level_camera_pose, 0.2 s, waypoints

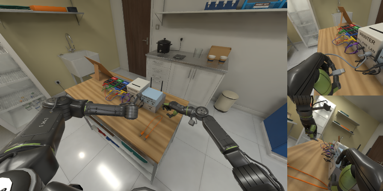R 146 512 445, -57 79 24, -60 -59 53, 18, tips 17 24 107, 17 70 107, 6 43 74, -10 40 66, -21 39 59. L -104 507 452, 20 88 43, 86 6 -51, 3, tips 18 -33 107, 19 -58 109, 6 -45 63, -10 -43 56, -22 -42 51. Base. Head 16 39. Camera 628, 0 63 78, 100 0 0
R537628361443579524440441553018t500500500i500500500m500500500r500500500l500500500 L474627363520588543586506449003t500500500i500500500m500500500r500500500l500500500 B500500500 E500500

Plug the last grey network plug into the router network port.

Ri500501500m500500499r500501500l501500500 L482629366520588543586505450000t503478486i504522484r500501501
